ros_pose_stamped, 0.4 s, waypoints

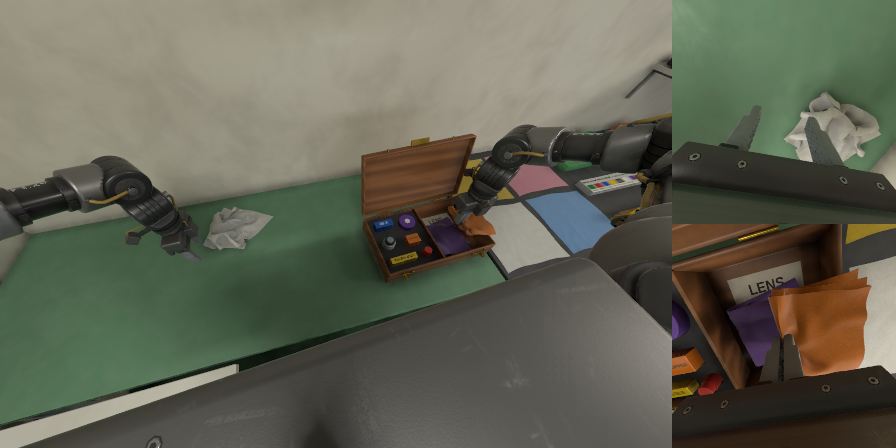R 414 -547 98, 0 0 -100, -1 -100 0, 3. L 549 290 106, 0 0 -100, 100 -1 0, 58. Base. Camera 118 -21 709, 54 -17 -83, -29 -96 0
right_pose: {position: {x: 0.4144, y: -0.5469, z: 0.0977}, orientation: {x: 1.000, y: -0.004, z: 0.001, w: 0.000}}
right_gripper: {position: 0.0027}
left_pose: {position: {x: 0.5495, y: 0.2895, z: 0.1058}, orientation: {x: 0.712, y: 0.702, z: -0.001, w: 0.002}}
left_gripper: {position: 0.0578}
base: {forward: 0.0000, left: 0.0000, turn_left: 0.000}

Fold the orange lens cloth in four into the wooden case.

right_pose: {position: {x: 0.4145, y: -0.5166, z: 0.0683}, orientation: {x: 1.000, y: -0.004, z: 0.001, w: 0.000}}
right_gripper: {position: 0.0054}
left_pose: {position: {x: 0.5495, y: 0.2899, z: 0.1056}, orientation: {x: 0.712, y: 0.702, z: -0.001, w: 0.002}}
